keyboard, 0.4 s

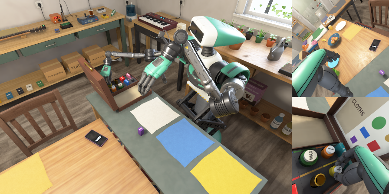R -327 869 1115, 0 100 0, -24 0 -97, 16, tips 15 29 125, 24 59 126, 6 61 125, -10 43 56, -22 42 50. L 12 472 576, -1 100 0, 89 0 46, 96, tips 15 12 123, 21 -106 124, 4 -106 125, -13 -107 122, -28 -104 102. Base. Camera 1717, -3 68 73, 100 4 0

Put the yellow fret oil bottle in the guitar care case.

R> z11 thumb 0 -7 0 index 0 9 0 middle 0 7 0 ring 0 -2 3 little -1 -1 3
